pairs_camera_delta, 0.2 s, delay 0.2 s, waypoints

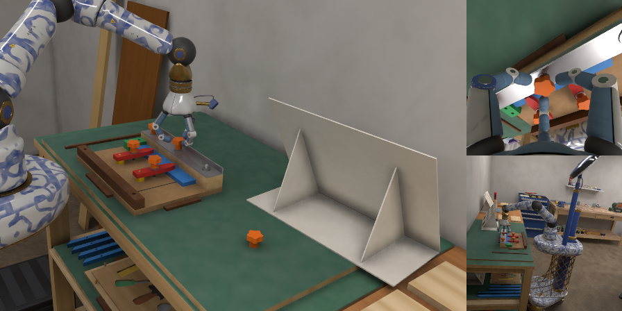R -150 -36 1327, -7 92 39, -41 33 -85, 41, tips 0 -29 132, 25 13 132, -25 14 132. Base. Camera 593, 8 -92 -39

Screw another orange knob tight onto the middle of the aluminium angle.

position x=+0 y=+1 z=+0 rotation rx=+3.6 ry=-46.0 rz=-19.6 grip=+1 thumb thumb_x=+0 thumb_y=+0 thumb_z=+0 index index_x=+1 index_y=+2 index_z=+0 middle middle_x=+0 middle_y=+0 middle_z=+0 | base forward=+0 left=+0 turn_left=+0.0
